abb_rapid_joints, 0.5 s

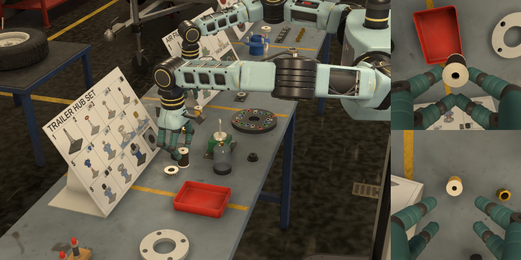R joints 99 27 -114 56 108 -78 -63, 610 -233 112, 0 0 -100, 3 100 0, 46, tips 19 -31 131, 19 31 131, -19 31 131, -19 -31 131. L joints 116 39 -124 70 -65 82 92, 574 293 191, 0 -1 -100, 36 93 -1, 22, tips 18 19 130, 19 -20 131, -19 -5 125, -19 5 125. Torso joints 724. Base. Camera 340 1418 904, 14 -86 -50, -99 -14 -4
T_ROB_R: MoveAbsJ [98.7,27.1,-114.2,56.3,107.8,-77.7,-62.6], vmax, fine, tool0;
T_ROB_R: g_MoveTo 45.8;
T_ROB_R: Set_thumb [18.6,-31.1,131.3];
T_ROB_R: Set_index [18.6,31.0,130.7];
T_ROB_R: Set_middle [-18.6,31.0,130.7];
T_ROB_R: Set_ring [-18.6,-30.8,130.7];
T_ROB_L: MoveAbsJ [115.5,38.9,-123.7,69.9,-65.2,81.6,92.0], vmax, fine, tool0;
T_ROB_L: g_MoveTo 22.1;
T_ROB_L: Set_thumb [18.3,18.6,130.0];
T_ROB_L: Set_index [18.6,-19.7,130.6];
T_ROB_L: Set_middle [-18.6,-5.0,125.4];
T_ROB_L: Set_ring [-18.6,5.2,125.2];
Set_torso [723.9];
Set_base [0.0,0.0,0.0];

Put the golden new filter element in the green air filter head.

T_ROB_R: MoveAbsJ [98.7,27.0,-114.1,56.1,107.8,-77.9,-62.7], vmax, fine, tool0;
T_ROB_R: g_MoveTo 46.2;
T_ROB_R: Set_thumb [18.6,-31.5,130.6];
T_ROB_R: Set_index [18.6,31.3,130.7];
T_ROB_R: Set_middle [-18.6,31.3,130.7];
T_ROB_R: Set_ring [-18.6,-31.1,130.7];
T_ROB_L: MoveAbsJ [114.9,39.7,-123.8,67.1,-65.8,82.3,88.8], vmax, fine, tool0;
T_ROB_L: g_MoveTo 7.4;
T_ROB_L: Set_thumb [18.4,-5.7,118.3];
T_ROB_L: Set_index [18.6,17.1,109.8];
T_ROB_L: Set_middle [-18.6,14.2,112.6];
T_ROB_L: Set_ring [-18.6,-13.8,112.5];
Set_base [-0.2,0.0,0.0];
